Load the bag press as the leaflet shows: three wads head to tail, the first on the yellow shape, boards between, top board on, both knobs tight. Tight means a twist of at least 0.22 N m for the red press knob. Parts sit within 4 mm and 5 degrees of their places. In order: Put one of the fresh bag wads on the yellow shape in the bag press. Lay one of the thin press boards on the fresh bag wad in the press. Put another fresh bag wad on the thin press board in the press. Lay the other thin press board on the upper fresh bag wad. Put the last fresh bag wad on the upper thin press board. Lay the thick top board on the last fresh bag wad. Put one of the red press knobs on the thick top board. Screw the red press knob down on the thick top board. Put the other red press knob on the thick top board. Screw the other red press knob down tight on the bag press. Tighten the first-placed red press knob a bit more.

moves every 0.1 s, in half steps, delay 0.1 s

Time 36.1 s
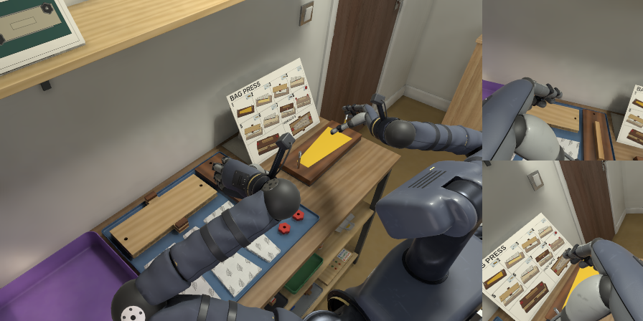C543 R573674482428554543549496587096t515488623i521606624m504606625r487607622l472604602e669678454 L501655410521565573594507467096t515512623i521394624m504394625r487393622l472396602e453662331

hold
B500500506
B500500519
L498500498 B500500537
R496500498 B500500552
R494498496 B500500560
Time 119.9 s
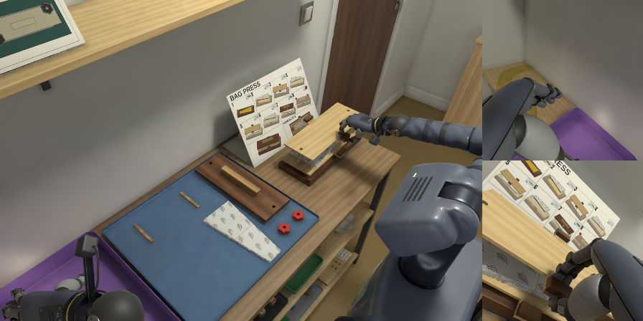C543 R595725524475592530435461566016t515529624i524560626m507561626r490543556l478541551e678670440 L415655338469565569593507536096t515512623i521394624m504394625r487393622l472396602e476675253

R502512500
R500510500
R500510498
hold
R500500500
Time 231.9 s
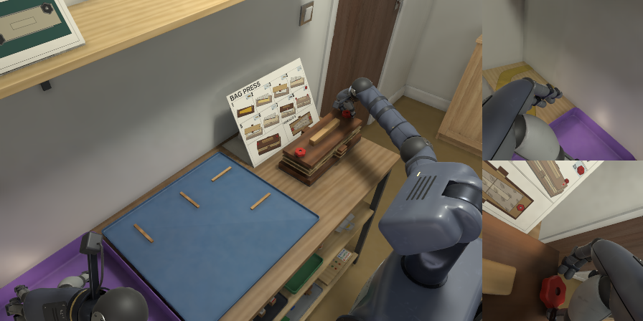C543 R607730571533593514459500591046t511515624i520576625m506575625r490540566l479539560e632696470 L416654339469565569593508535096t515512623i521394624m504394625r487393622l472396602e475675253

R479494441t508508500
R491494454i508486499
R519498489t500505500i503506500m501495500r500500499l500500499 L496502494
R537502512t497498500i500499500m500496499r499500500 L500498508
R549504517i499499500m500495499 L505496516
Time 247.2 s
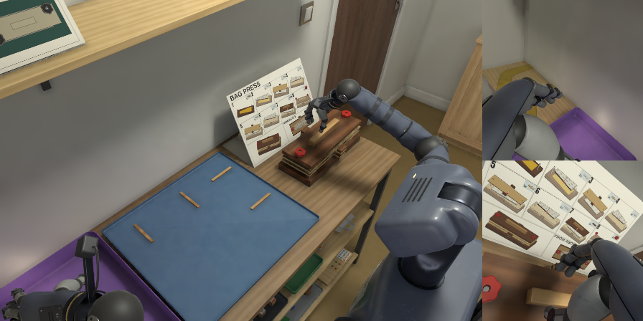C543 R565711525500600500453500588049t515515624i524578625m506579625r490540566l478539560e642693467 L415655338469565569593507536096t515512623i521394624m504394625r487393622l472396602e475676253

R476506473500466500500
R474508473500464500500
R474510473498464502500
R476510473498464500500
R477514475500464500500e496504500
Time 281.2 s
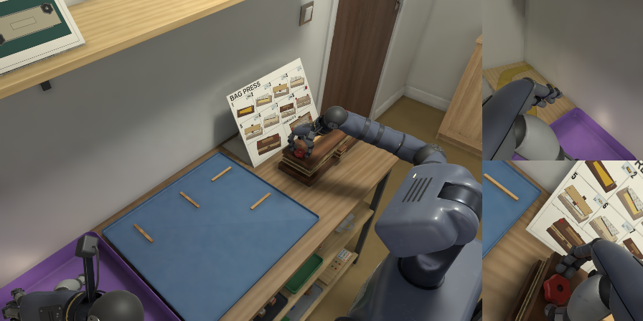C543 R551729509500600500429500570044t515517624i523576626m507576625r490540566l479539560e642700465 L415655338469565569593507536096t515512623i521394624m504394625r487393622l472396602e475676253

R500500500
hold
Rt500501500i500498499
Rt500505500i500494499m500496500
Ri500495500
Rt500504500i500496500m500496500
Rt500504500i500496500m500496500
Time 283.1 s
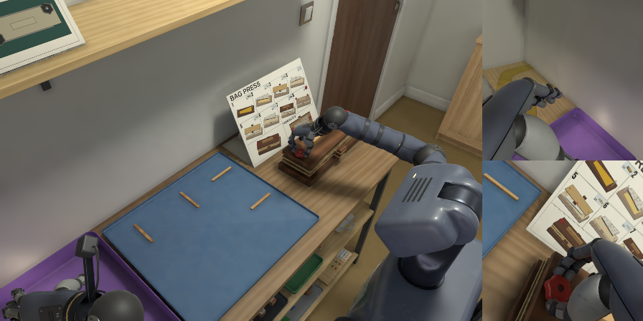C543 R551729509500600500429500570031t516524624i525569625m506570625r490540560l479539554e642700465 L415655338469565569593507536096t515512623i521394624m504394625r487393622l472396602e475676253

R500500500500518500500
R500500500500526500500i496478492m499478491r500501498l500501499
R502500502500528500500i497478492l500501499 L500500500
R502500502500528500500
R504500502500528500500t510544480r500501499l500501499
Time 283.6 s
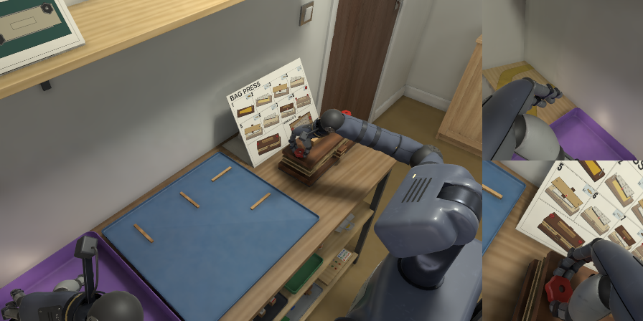C543 R551729508500600500444500583030t510524624i524567625m508571625r490542557l478541551e640701466 L415655338469565569593507536096t515512623i521394624m504394625r487393622l472396602e475676253

R504500504500520500500
R504500504500510498500t514543480i496480493m497476490r500502499
hold
Rt516544479i496481493
R502500500500500500500
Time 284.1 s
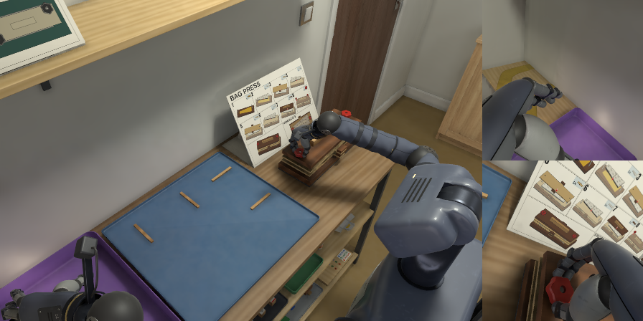C543 R550729508500600500453500588029t508524624i524566625m507571625r490543555l478542551e638703466 L415655337469565569593507536096t515512623i521394624m504394625r487393622l472396602e475676253

Rt517544479
hold
Rt518544479
hold
R502500500500500500500
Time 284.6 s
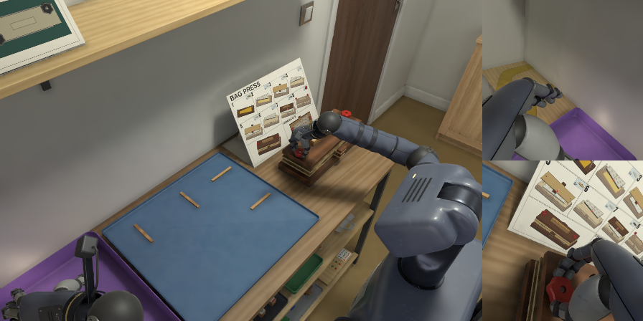C543 R550729508500600501452499588030t511524624i524566625m506571625r490544555l478542551e638703466 L415655338469565569593507536096t515512623i521394624m504394625r487393622l472396602e475676253

hold
hold
R500500500
R500500500500500500500
hold
hold
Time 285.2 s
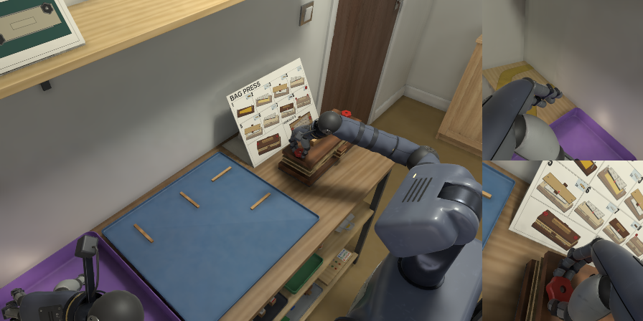C543 R550729508500600501450499587030t514524624i524567625m506571625r490544555l478542551e638702466 L415655338469565569593507536096t515512623i521394624m504394625r487393622l472396602e475676253

hold
Rt511534487i498485495m499481493
Rt504512497i499495499m500493498
Rt500499500i500501500m500501500
Rt500498500i500502500m500502500
Rt500497500i500503500m500503500
Rt501497500i500504500m500504500
Rt501490500i500510500m500509500r500498504l501498504
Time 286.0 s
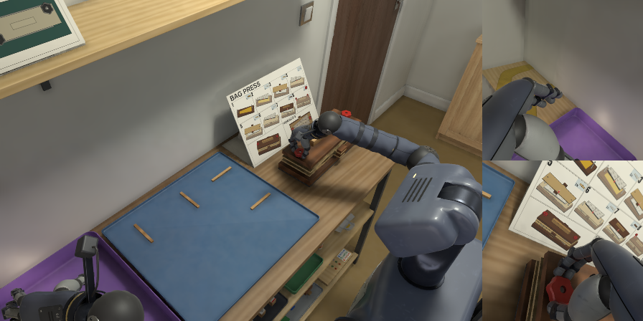C543 R550729508500600501451499587036t513521624i524569625m506574625r490544555l478542551e638703466 L415655338469565569593507536096t515512623i521394624m504394625r487393622l472396602e475676253

Rt501493500i500507500m500506500l500499503
Rt501496500m500501500r500498507l501498506
Rt501501500r500499504
Rl500500503
Rr500500502l500500502
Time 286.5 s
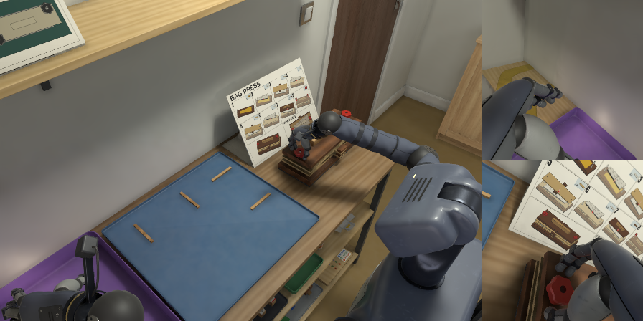C543 R550729508500600501451499587049t515514624i524578625m506579626r490541562l479539556e638703466 L415655338469565569593507536096t515512623i521394624m504394625r487393622l472396602e475676253

Rl500500502
Rr500500502l501499502
Rr500500502
R502496500500502500500t500496500i500505500m500504500
R504478502498506500500t500493500i500508500m500507500r500499501
R508454502498506500500
R511434487
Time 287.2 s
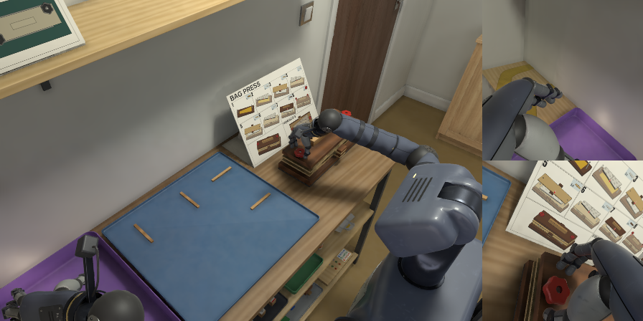C543 R551727508500600500453500588055t515512624i524582625m506582626r490541566l479539559e638702467 L415655338469565569593507536096t515512623i521394624m504394625r487393622l472396602e475676253

R518422469
R525420454
R529426444
R531434440500500498500
R529442444
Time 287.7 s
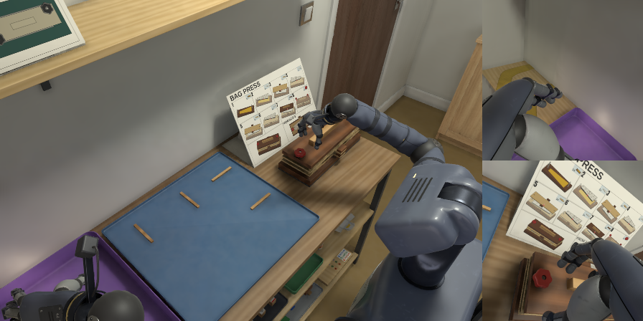C543 R557705497499600500454499589062t515508624i524585625m506586626r490540566l479539559e639696468 L415655338469565569593507536096t515512623i521394624m504394625r487393622l472396602e475676253

R524456457
R516472471
R507486486
R502496496
hold
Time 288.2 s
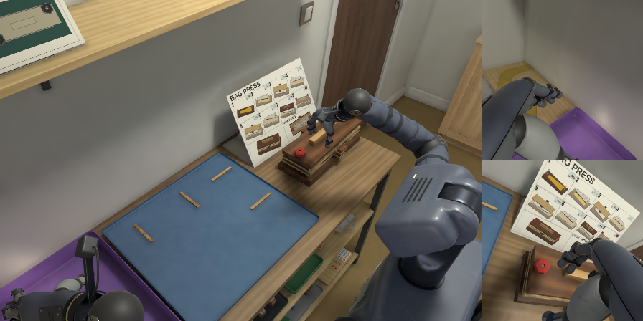C543 R562697489500600500454500589062t515508624i524585625m506586626r490540566l479539559e641692468 L415655338469565569593507536096t515512623i521394624m504394625r487393622l472396602e475676253

hold
hold
hold
hold
hold
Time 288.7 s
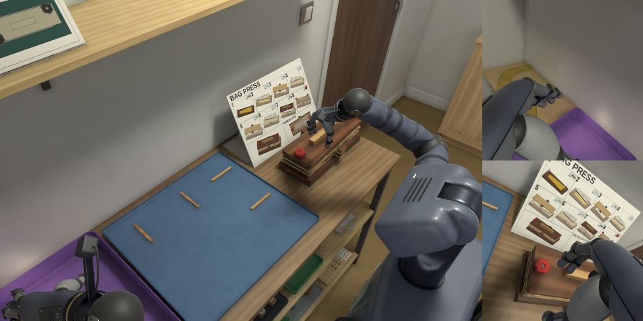C543 R562697489500600500454500589062t515508624i524585625m506586626r490540566l479539559e641692468 L415655338469565569593507536096t515512623i521394624m504394625r487393622l472396602e475676253

hold
hold
hold
hold
hold
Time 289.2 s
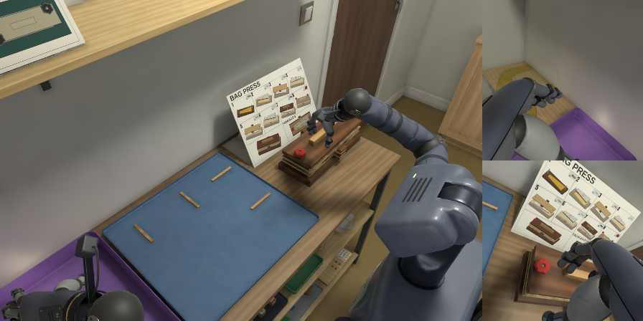C543 R562697489500600500454500589062t515508624i524585625m506586626r490540566l479539559e641692468 L415655338469565569593507536096t515512623i521394624m504394625r487393622l472396602e475676253

done
